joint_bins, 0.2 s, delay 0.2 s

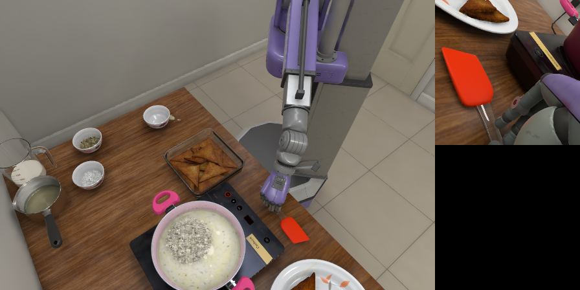R joints -90 70 84 -18 -36 29, 65 645 17, 0 0 -100, 29 96 0, 9, tips 19 31 121, 24 61 123, 6 49 122, -8 30 70, -17 31 62. Torso joints 688. Camera 178 1133 929, 10 -61 -78, -99 -16 0

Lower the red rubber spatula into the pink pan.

131 128 126 141 130 110 0 128 129 128 128 127 128 127 127 128 128 128 127 128 128 127 128
